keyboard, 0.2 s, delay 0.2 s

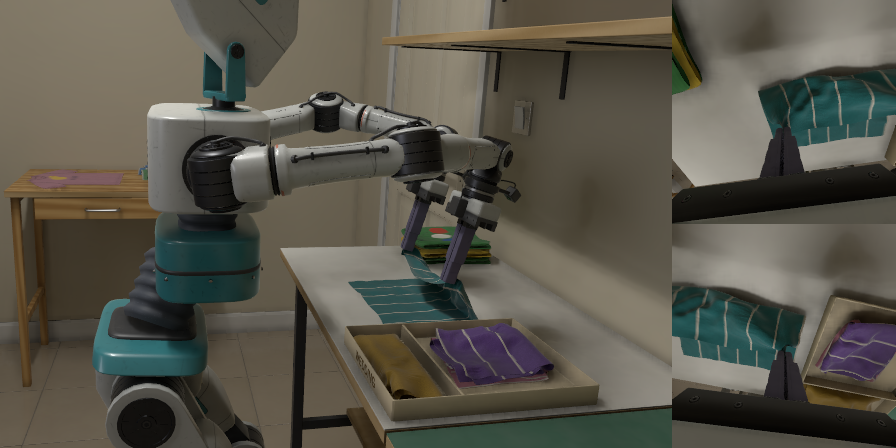R 247 411 1312, -26 96 -6, 29 2 -96, 2. L 188 412 1547, -26 96 -7, 23 -1 -97, 2. Base. Camera 513, 1 23 97, 100 -5 0

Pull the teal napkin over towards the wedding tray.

R> a17 f11 s4 j1 x2 L> a17 f12 s4 j1 z3
